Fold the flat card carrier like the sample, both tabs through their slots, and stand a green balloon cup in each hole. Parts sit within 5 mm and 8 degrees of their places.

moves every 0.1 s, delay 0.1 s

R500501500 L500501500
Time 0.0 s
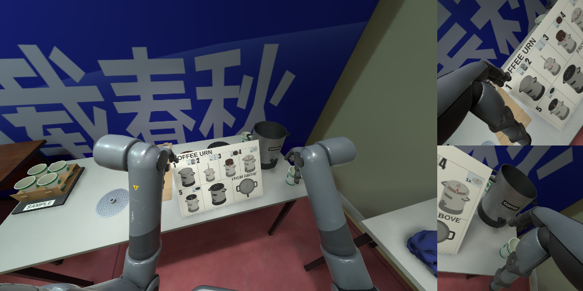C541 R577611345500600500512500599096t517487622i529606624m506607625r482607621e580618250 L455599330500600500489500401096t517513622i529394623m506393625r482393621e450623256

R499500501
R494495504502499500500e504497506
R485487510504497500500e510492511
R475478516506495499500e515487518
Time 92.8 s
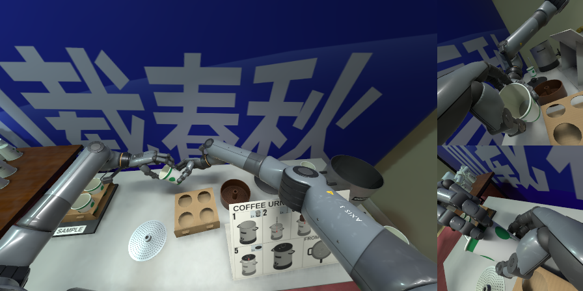C541 R455630351433533434444535575050t517512624i526579624m506577625r487540563e551575298 L442619349559581505425557467065t517494623i527412624m506413625r487460564e390596254

Rt499503500 Lt500498500r500499498
Rt500502500i500499500 Lt500499500i500502500r500499500
Rt500501500i500499500m500499500r500500499 Lt500500501i500499500r500500502
Rt500499500i500501500m500501500 Lt500501500m500499500
Rt500498500i500502500m500502500 Lt500499500
Rt500497500i500503500m500503500 Lt500499500
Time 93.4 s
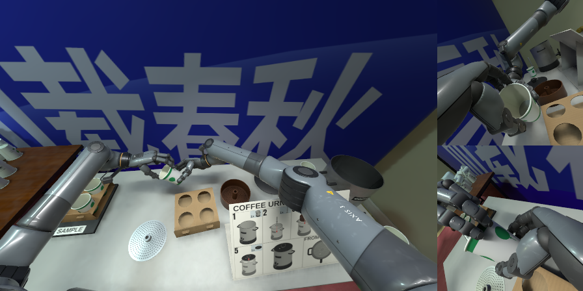C541 R455630351433533434444535575052t517511624i527579625m506578625r487540563e551575298 L442619349559581506425557467066t516495624i527411624m506413625r487459563e390596254

Rt500497500i500503500m500503500 Lt500499500i500501500
Rt500493500i501508500m500510500r500500501
Rt500491500i501511500m500513500r500500502
Rt500494500r500500503
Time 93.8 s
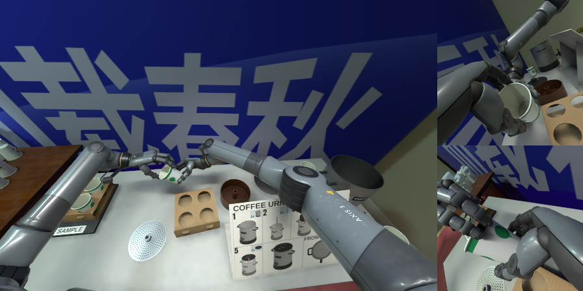C541 R455630351433533434444535575063t517506624i527585625m506585625r487540563e551575298 L442619349559581506425557467066t516494624i527411624m506412625r487459563e390596254

hold
hold
Rr500500501 Li500501500
R505498505t500499500i500501500m500501500
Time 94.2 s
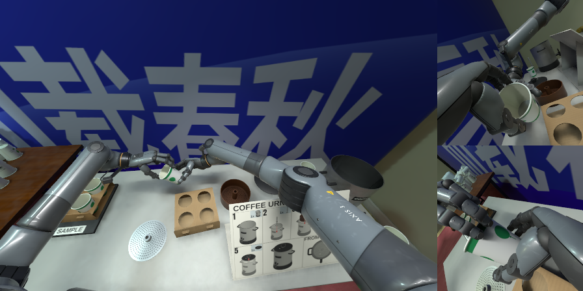C541 R455630351433533434444535575075t517501624i528592625m506593625r487540566e551575298 L442619349559581506425557467066t516494624i527411624m506412625r487459563e390596254

R516493515499500499500
R529488522499499496500t500498500i500502500m500502500 Lt500499499i500501500
R539484522499498492500
R546482518498497488500i500502500 L503502499500500502500
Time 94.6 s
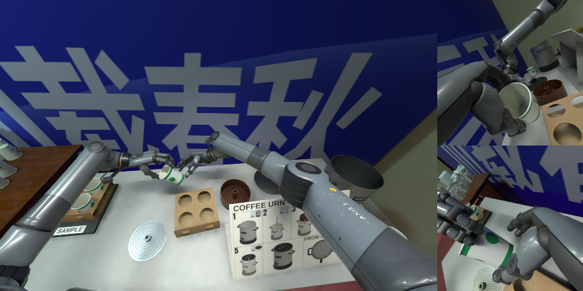C541 R464626358435535433444538574078t517500624i528594625m506594625r487540567e552573299 L442619349559581506425557467066t517494623i527411624m506412625r487459563e390596254

R549480514498497485500t500499500e519470509 L507505496499499507500t500498500
R549480513498497484500m500501500e517468506 L510508493499499512500
R550481512499499483500 L512510492499499515500i500501501e488484497
R549482513500501484500t500499500i500501500m500501500 L513510492498499516500e488481500
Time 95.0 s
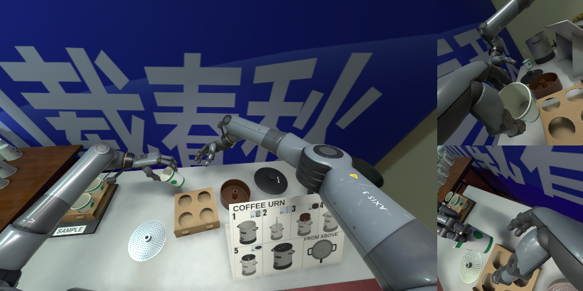C541 R486617364447547429452552571080t516498624i528595625m506595625r487540567e559561302 L445621347548588505418546465066t516494623i527411624m506412625r487459563e388593253

R550483516502503485500 L514510492498499517500t501499501e489480503
R550485517503504485500m500501500 L514511492498499517500i500502500
R549485518505506485500 L514511492498499516500
R548485520507507486500t500499500i500501500 L514512491499498516500i500502499m500501500
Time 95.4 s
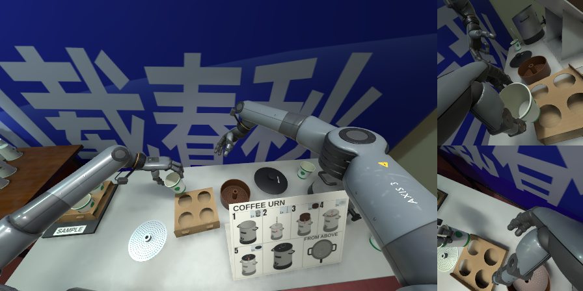C541 R508610371455560434470559575082t516497624i528596625m506596625r487540567e568550303 L451626344524597502410523463066t517494624i527411625m506412625r487459563e383586254

R548485521508508487500 L516514490499499516500t500498500
R547486520508509487500m500501500e516477494 L517517490499499514500
R547488520509509487500e515479494 L518520489499499508500
R547490520509510487500e514481492 L515517490500500503500
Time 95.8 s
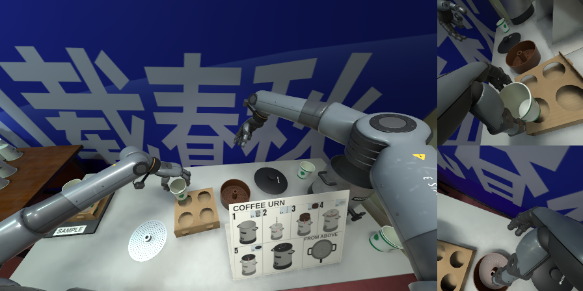C541 R529604380461576448492554584084t516496623i528597625m506596625r487540567e576541300 L457633339502600500408502461065t517494624i527412624m506413625r487459563e383582258

R547493518509510488500e513483493 L507509494500500501500
R547495515509510488500t501499500i500501500m500501499 L501503498
R548499513509512488500m500501500
R548503510508513489500m500501500 Li500501501
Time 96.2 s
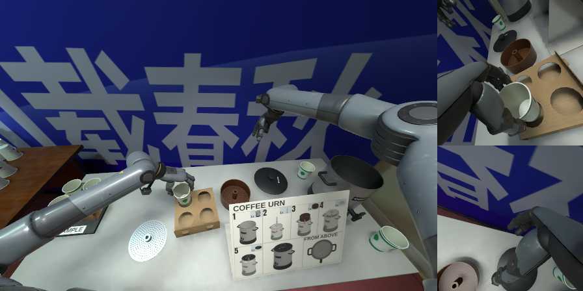C541 R551602388470588464516542590085t517496623i528597625m506597625r487540567e583534297 L460636337500600500408500460065t517494624i527412624m506413625r487459563e384585259

R549506507507513490500 Lt499498500
R549510503507513490500e514490490
R548514500507514491500e512490491 Li500502500
R547517498506515492500t500499500i500501500m500501500
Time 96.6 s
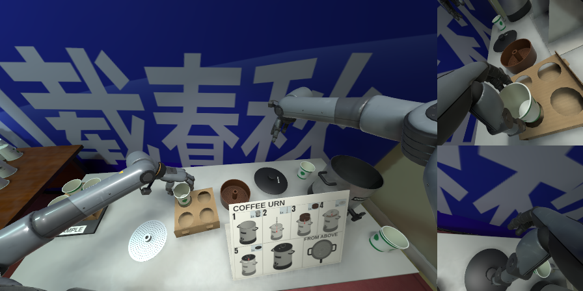C541 R573605391478595480540528588086t517495623i528598625m506598625r487540567e589531293 L460636337500600500408500460065t516493624i527411625m506413625r487459563e384584259

R546521495505516492500
R545523492505516493500
R545525490504517493500 Lt501499500
R545527490503517493500m500501500
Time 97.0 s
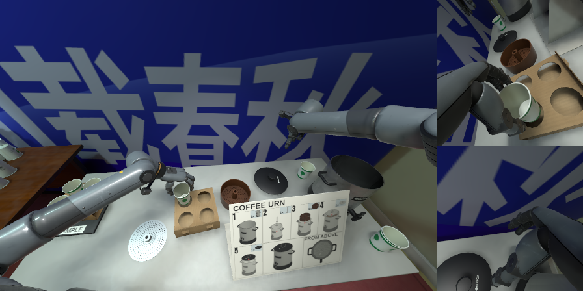C541 R594614389486599492563516576088t517494623i528599625m506599625r487540567e595530290 L460636337500600500408500460065t516493623i527412625m506413625r487459563e384584259

R544528490503517494500
R544529490503517494500t500499500i500501500
R543530491503516493500e509525498
R537532492502513494500t500498500i500502500m500502500
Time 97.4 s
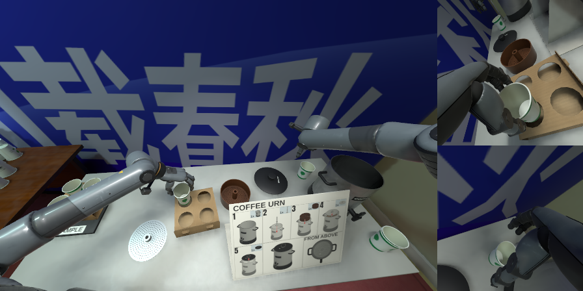C541 R614627384494600498582506557089t517494623i528600625m506599625r487540567e598536289 L460636337500600500408500460065t517494623i527412625m506413625r487459563e384584259

R527534494501509496500
R514528498501505497500
R506514499
R501503500
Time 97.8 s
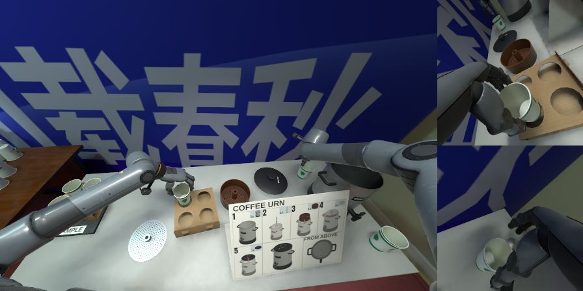C541 R624639382500600500588500547093t517492623i529601625m506601625r487540567e598548290 L460636337500600500408500460065t517494623i527412625m506413625r487459563e384585258

hold
hold
hold
hold
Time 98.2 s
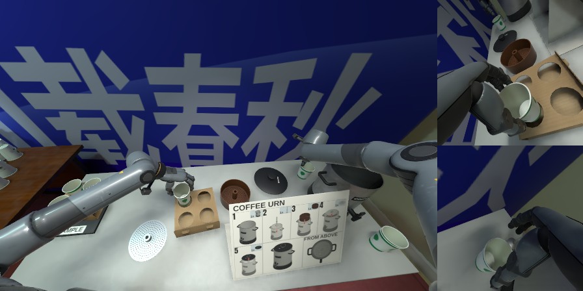C541 R625639382500600500588500547093t517492623i529601625m506601625r487540567e598549290 L460636337500600500408500460065t517494623i527412625m506413625r487459563e384585259

L500501501
hold
hold
Li500501499
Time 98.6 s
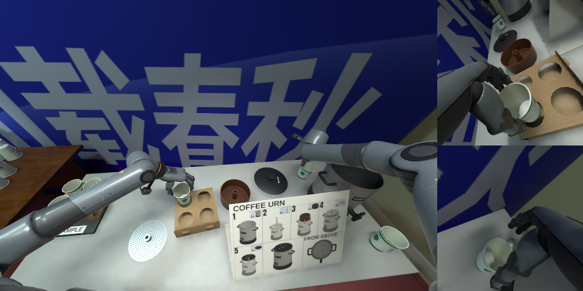C541 R625639382500600500588500547093t517492623i529601625m506601625r487540567e598549290 L460636338500600500408500460065t517494623i527412625m506413625r487459563e384585259

Lt500498499
hold
hold
Li500501501
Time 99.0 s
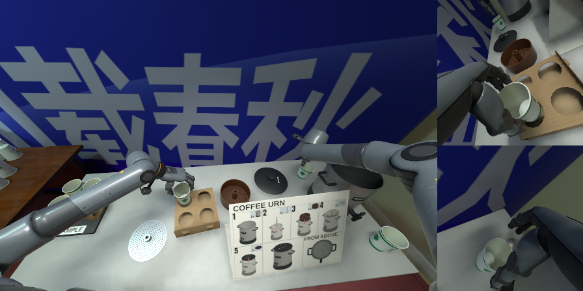C541 R625639382500600500588500547093t517492623i529601625m506601625r487540567e598549290 L460636338500600500408500460064t517493623i527412624m506413625r487459563e384585259

hold
L500503501t500499501
L499511503499500500500t500500501
R500503500 L498519505498500499500
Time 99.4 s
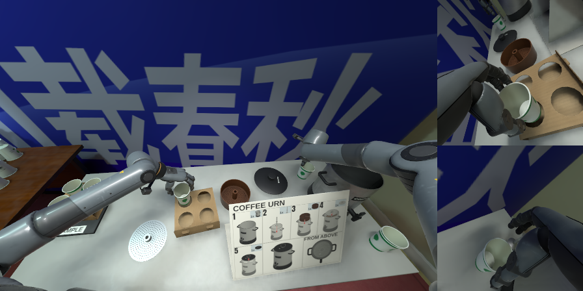C541 R625639382500600500588500547093t517492623i529601625m506601625r487540567e598549290 L460637338500600499408500460065t517493623i527411624m506413625r487459563e384585259

R501514499 L498525504
R502525498 L499528502t501499500
R502528498 L500525500
R501524500 L500517500
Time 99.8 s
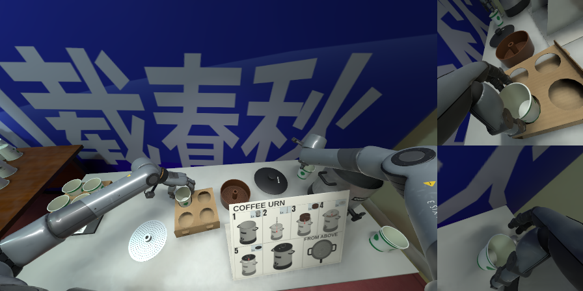C541 R625646382500600500588500547093t517492623i529601625m506601625r487540567e597553291 L459648339501600497408500461065t517494623i527412625m506413625r487459563e387589260

R499514500 L500510499
R499505500
hold
Rt500504500i500497500m500498500 Lt500501500i500498500m500497500
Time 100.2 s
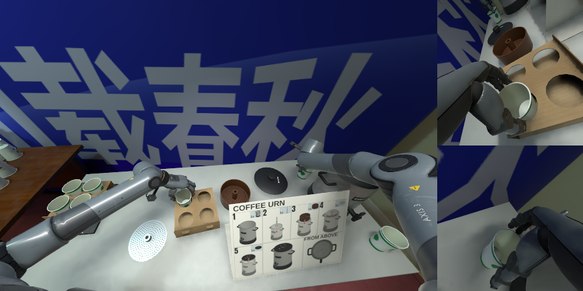C541 R625651382500600500588500547093t517492623i529601625m506601625r487540567e596558291 L459651339501600498408500460065t517494623i527412625m506413625r487459563e388591259

Rt500509500i499491500m500492500 Lt500508500i501492500m500492500r500500501
Rt500512500i499488500m500489500 Lt500514500i501489500m500488500r500500502
Rt500510500i499490500m500489500 Lt500512500m500490500r500500502
Rt500504500i500498500m500498500 Lt500506500r500500502
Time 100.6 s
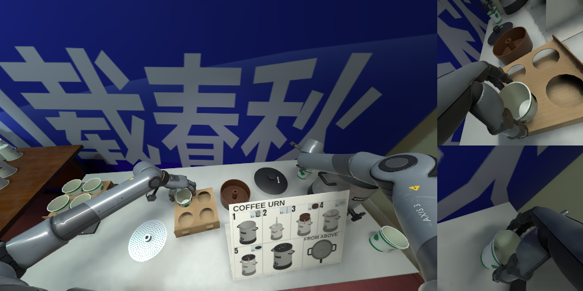C541 R625651382500600500588500547073t517502624i528591625m506593625r487540567e596558291 L459651339501600498408500460085t517504624i528402625m506404625r487459565e387591259

Ri500498500m500499500
Rt500503500i500499500m500499500 Lt500499500
Rt500507500i500496500m500496499r500500498
R500499500r500500497
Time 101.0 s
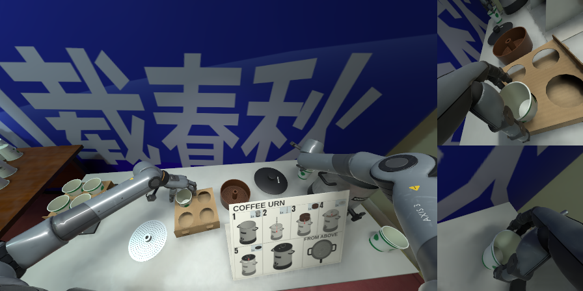C541 R625651382500600500588500547069t517504624i527589625m506590625r487540567e596558291 L459651339501600498408500460090t517507624i528400625m506400625r487459566e387591259

R500491500m500497500
R501483500t500506500i500497500r500500497e505482500
R501476500r500500497
R500475500t500505500
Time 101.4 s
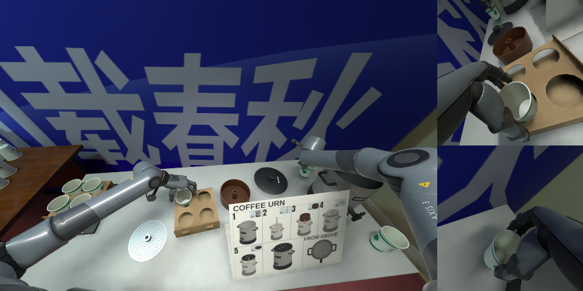C541 R625645382500600500588500547066t517506623i527588624m506589625r487540563e597554291 L459651339501600498408500460090t517506623i528400625m506400625r487459566e387590259

R500484500t501503500i500498500r500501498
Rt501502500i500499500m500499500r500501500
hold
Rt500501500r500500502
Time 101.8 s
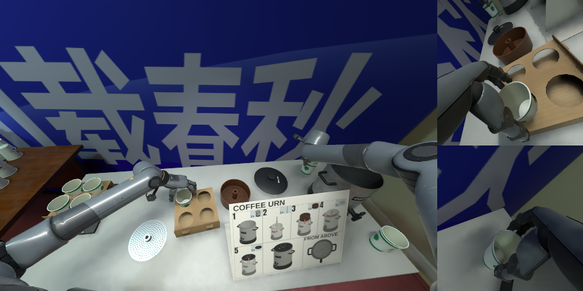C541 R625639382500600500588500547065t517506623i527588624m506588625r487541561e599549290 L459651339501600498408500460090t517506623i528400625m506400625r487459566e387590259

R500498500r500499502 L500499500
R501484500m500501500r500499502 L500487500
R500468499r500500502 L498473500
R491462496t499500500r500500502e508470492 L491466497500499500500
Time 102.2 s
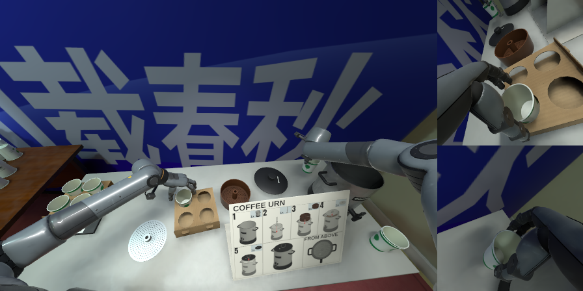C541 R625634382500600500588500547066t517506623i527588624m506589625r487540563e600547289 L459647339501600498408500460090t517506623i528400625m506400625r487459566e387589259

R480465491i500500501e507467489 L481468495500497500500
R466478484500498500500e507471488 L467479492500495500500
R455493480500497500500t501501500i500499500m500499500 L457491490500493500500t500501500i500499500m500499500
R450500478500497501500t501504501i500497500m500498500r500500499 L453497490500492500500
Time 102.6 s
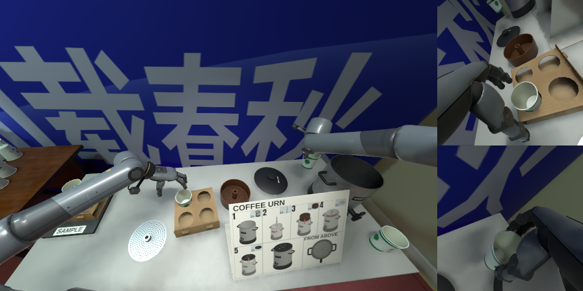C541 R614622377500600501587499549067t516506623i527589625m506589625r487540565e603534285 L448635337501600499411500455090t517506623i528400625m506400625r487459566e381580254

R450502478499497501500t501505501m500497500r500500498 L453498491500493501500m500499500
R450502478499497500500t500506500i500497500r500500497e497489499 L453497491500493501500
R450503478500497500500r500500497e494489502 L454497490500493501500t500501500m500499500
R449503478500497501500e493492504 L454497490500493500500
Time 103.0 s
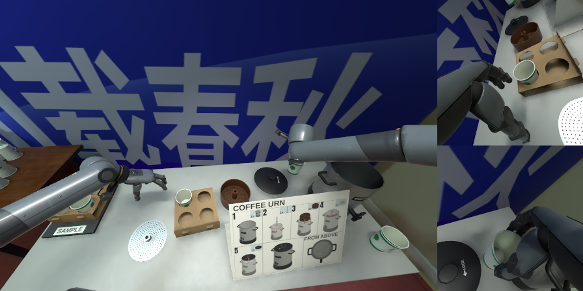C541 R592622367500600500585499553064t517507624i527587625m506588625r487541563e604529283 L427633332501600499416500445092t517507623i529399625m506399625r487459566e376570241

R449503478499497501500t500504500r500501498e491495506 L454498491500493500500i500499500m500499500
R450503478499496500500t500502500i500499500m500499500e489495507 L459498492500493501500
R450503478500496500500t500501500r500501500e487494508 L468498494500495501500
R450502479500496501500r500500502e485496510 L482500496500497501500
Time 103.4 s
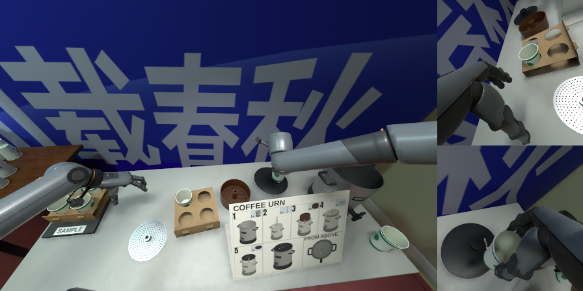C541 R569623357501600500582499557064t517508624i527587625m506588625r487541560e600527285 L408631328500600500423500437094t517508623i529398624m506398625r487459566e376568230

R450501479499495501500t501500500e483497511
R450502479499495500500i500499500m500500499r500499502e481498512
R450501479500494500500i501500500r500499502e477498513
R449500479500494501500r500499502e477498512
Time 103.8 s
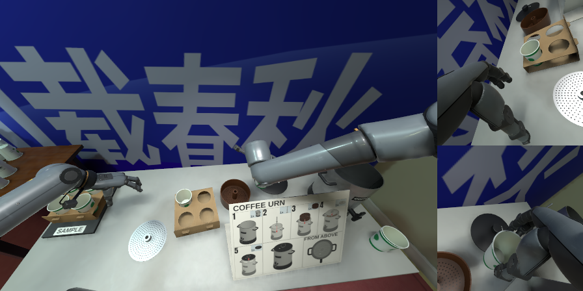C541 R547623348500600500577500563065t517507623i527587625m506588624r487541563e592526290 L405631327500600500424500435094t517508623i529398624m506398625r487459566e376568227

R449500478500495501500t499500500r500500502e473500513
R449501479500496500500m500500501e470501513
R449500479499496500500e466503513
R449500480499497500500r500500501e466503511 Le501503500
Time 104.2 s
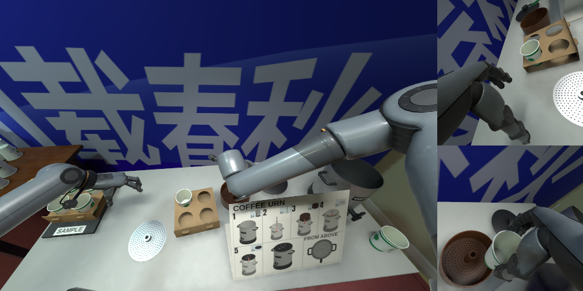C541 R524622339500600501572499569065t517506623i527588625m506588624r487541565e580526297 L405631328500600500424500435094t517508623i529398624m506398625r487459566e376568227

R449500480500497501500t500502500i500499500m500499500e463503509
R449501479500497501500 L500501500
R449500479500497500500r500500499
R449500480500497500500
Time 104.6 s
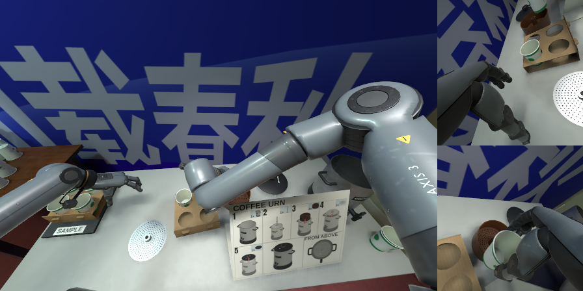C541 R502622330500600500569500572065t517507623i527587625m506588625r487541565e563529301 L405631328500600500424500435094t517508623i529398624m506398625r487459566e376569227

R449501480500497501500e457506500
R449502479500497501500
R451504480500497500500t500501500
R456512482500497500500r500500501
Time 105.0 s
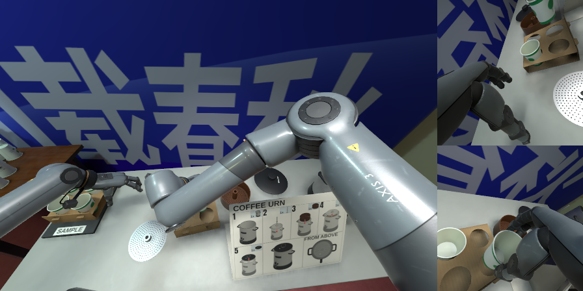C541 R479622321500600500566500575065t517507623i527587625m506588625r487541564e544533301 L405631328500600500424500435094t517508623i529398624m506398625r487459566e376569227

R464521485500498501500
R479530492e483529497
R494534498e496536501
R500523500e502524501
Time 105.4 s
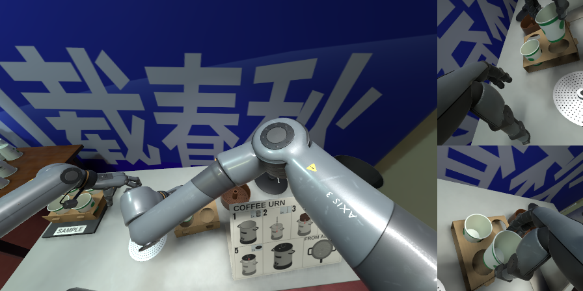C541 R466632316500600500564500577065t517507623i527587625m506588625r487540565e530543299 L405631328500600500424500435094t517508623i529398624m506398625r487459566e376569227

R502508500
hold
hold
R500501500
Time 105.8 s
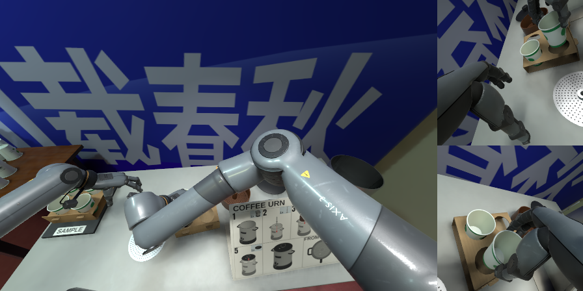C541 R466636316500600500564500577065t517507623i527587625m506588625r487541565e531550299 L405631328500600500424500435094t517508623i529398624m506398625r487459566e376569227

hold
R500506500500500501500
R499515500501500503500e506516501
R499524499501500504500e508531500
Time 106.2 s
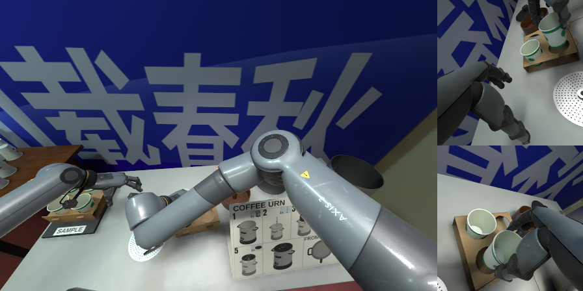C541 R466637316499600500564501577065t517507623i527587625m506588625r487541565e531550299 L405631328500600500424500435094t517508623i529398624m506398625r487459566e376569227

R499529499e508537497
R500527500501500501500e504534495
R500522500e505527495
R500514500t500501500e504517497
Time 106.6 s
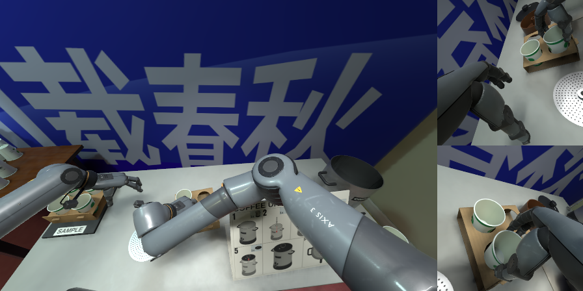C541 R466649316496600501564502577065t517507623i527587625m506588625r487541565e533565298 L405631328500600500424500435094t517508623i529398624m506398625r487459566e376569227

Rt500501500i500499500e502507499
Rt500499500i500501500m500501500
R500501500t500498500i500502500m500502500
Rt500497500i500503500m500503500
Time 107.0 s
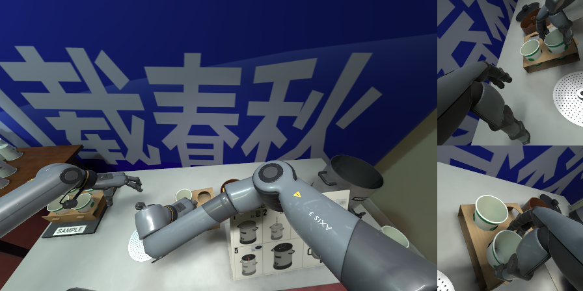C541 R466651316496600502564501577066t516506623i527588625m506588625r487541565e534570297 L405631328500600500424500435094t517508623i529398624m506398625r487459566e376569227

Rt500496500i500504500m500504500
Rt500491500i501508500m500508500
Rt500490500i501509500m500509500r500500501
hold
